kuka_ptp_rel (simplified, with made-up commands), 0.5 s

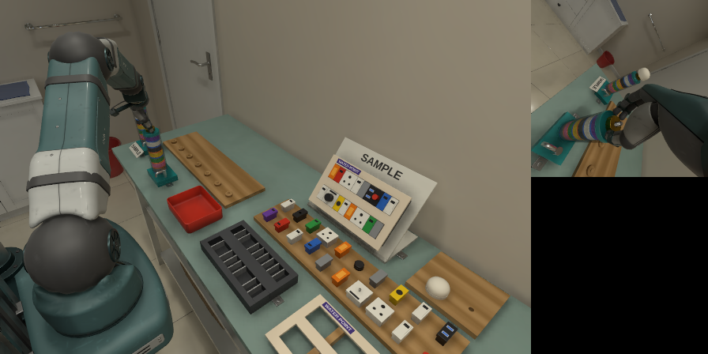R joints -61 50 70 20 -25, 413 642 212, 27 -4 -96, 16 99 0, 33, tips 16 24 124, 23 72 125, 6 72 125. Torso joints 691. Base. Camera 71 -412 718, 52 63 -58, 76 -65 -1

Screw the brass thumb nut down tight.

PTP_REL {A1 0.73, A2 1.23, A3 -2.98, A4 4.08, A5 13.05}
GRIP(26.8)
SET_thumb({thumb_x -0.3, thumb_y 1.7, thumb_z 0.1})
SET_index({index_x -0.1, index_y -2.5, index_z -0.6})
SET_middle({middle_x 0.4, middle_y -2.4, middle_z -0.4})
